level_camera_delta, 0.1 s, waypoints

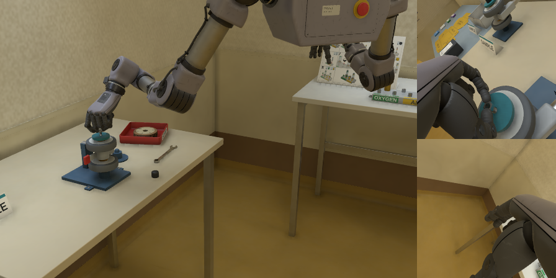R 450 412 1908, 0 100 0, -33 0 94, 96, tips 15 -12 123, 26 105 124, 5 106 125, -16 106 122, -40 102 103. L -356 564 1471, 0 100 -2, 64 2 77, 2, tips 15 -34 108, 22 -56 110, 5 -45 64, -12 -43 57, -28 -39 52. Base. Camera 737, 0 37 93, 100 0 0

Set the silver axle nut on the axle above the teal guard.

L500506500500500500498t501496499i500504498m500500500r500501500l500500500 B500500500
